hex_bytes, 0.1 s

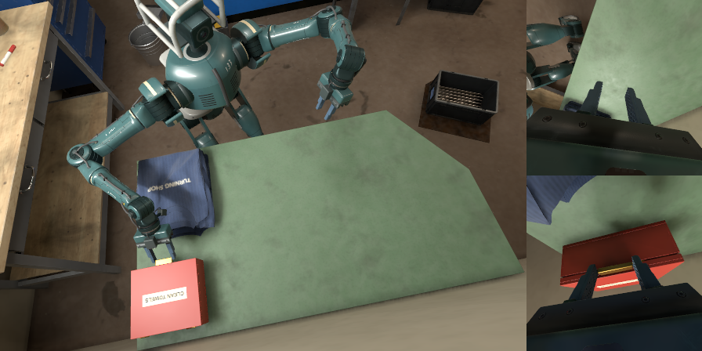R -429 954 98, 11 76 -64, 99 0 17, 60. L 146 779 556, -24 96 -13, 49 1 -87, 40. Base. Camera 1843, -7 92 38, 100 8 0

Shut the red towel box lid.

8087FF8088008008007E3800800800800800800A30800800800
